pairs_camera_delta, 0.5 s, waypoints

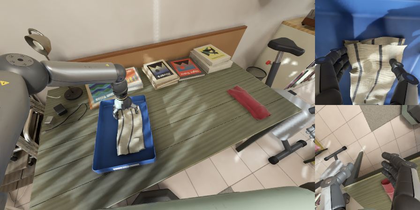R 756 141 579, 0 65 76, -100 -1 1, 69, tips 0 -44 145, 23 42 146, 0 42 147, -23 42 147. L -192 50 780, -5 63 78, 98 -10 14, 101, tips 0 65 144, 23 -56 146, 0 -54 147, -23 -54 147. Base. Camera 662, 0 -63 -78

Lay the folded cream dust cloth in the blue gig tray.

R: position x=+0 y=+0 z=+0 rotation rx=+0.0 ry=-0.4 rz=+0.1 grip=-1 thumb thumb_x=+0 thumb_y=+0 thumb_z=+0 index index_x=+0 index_y=+0 index_z=+0 middle middle_x=+0 middle_y=+0 middle_z=+0 ring ring_x=+0 ring_y=+0 ring_z=+0 | L: position x=+8 y=+2 z=+3 rotation rx=-0.2 ry=-0.3 rz=+0.3 grip=-6 thumb thumb_x=+0 thumb_y=-6 thumb_z=+1 index index_x=+0 index_y=+1 index_z=+0 middle middle_x=+0 middle_y=+0 middle_z=+0 ring ring_x=+0 ring_y=+0 ring_z=+0 | base forward=+0 left=+0 turn_left=+0.0
